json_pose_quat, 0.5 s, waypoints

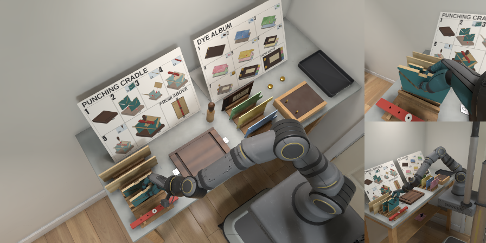R 405 462 98, 0 63 -77, 100 0 0, 3, tips 13 32 105, 19 47 106, 3 49 105. Base. Camera 114 464 1155, 38 -22 -90, -55 -83 -3
{"arm": {"position": [0.405, 0.462, 0.098], "rotation": [0.236, -0.666, -0.665, -0.239], "gripper": 0.003, "thumb": [0.013, 0.032, 0.105], "index": [0.019, 0.047, 0.106], "middle": [0.003, 0.049, 0.105]}, "base": [0.000, 0.000, 0.000]}

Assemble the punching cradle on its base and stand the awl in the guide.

{"arm": {"position": [0.418, 0.278, 0.114], "rotation": [0.179, -0.796, -0.505, -0.284], "gripper": 0.000, "thumb": [0.014, 0.046, 0.099], "index": [0.017, 0.037, 0.102], "middle": [0.003, 0.045, 0.103]}}
